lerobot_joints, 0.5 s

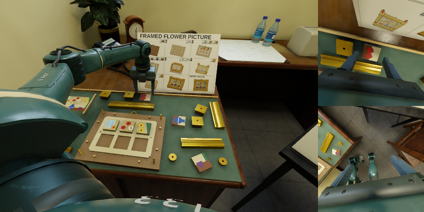R joints 116 50 -93 116 -67 97 -112, 373 -185 1047, 0 0 -100, 0 -100 0, 110. L joints 75 55 -82 59 85 -82 36, 533 473 814, -1 0 -100, 53 -85 -1, 70. Torso joints 339. Base. Head 37 43. Camera 95 50 1272, 58 44 -68, 61 -80 0
{"right_j1.pos": 116.2, "right_j2.pos": 49.6, "right_j3.pos": -93.1, "right_j4.pos": 116.4, "right_j5.pos": -67.2, "right_j6.pos": 97.4, "right_j7.pos": -112.2, "right_grip.pos": 100, "left_j1.pos": 74.8, "left_j2.pos": 55.1, "left_j3.pos": -81.8, "left_j4.pos": 59.3, "left_j5.pos": 84.5, "left_j6.pos": -82.2, "left_j7.pos": 36.0, "left_grip.pos": 64, "t1.pos": 339.2, "forward.pos": 0.0, "left.pos": 0.0, "turn_left.pos": 0.0, "pan.pos": 37.3, "tilt.pos": 43.0}

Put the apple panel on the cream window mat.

{"right_j1.pos": 116.1, "right_j2.pos": 49.7, "right_j3.pos": -93.2, "right_j4.pos": 116.5, "right_j5.pos": -67.3, "right_j6.pos": 97.4, "right_j7.pos": -112.2, "right_grip.pos": 100, "left_j1.pos": 71.8, "left_j2.pos": 54.4, "left_j3.pos": -84.2, "left_j4.pos": 58.3, "left_j5.pos": 85.5, "left_j6.pos": -76.5, "left_j7.pos": 36.0, "left_grip.pos": 64, "t1.pos": 339.5, "forward.pos": -0.1, "left.pos": 0.1, "turn_left.pos": 0.0, "pan.pos": 37.1, "tilt.pos": 43.0}
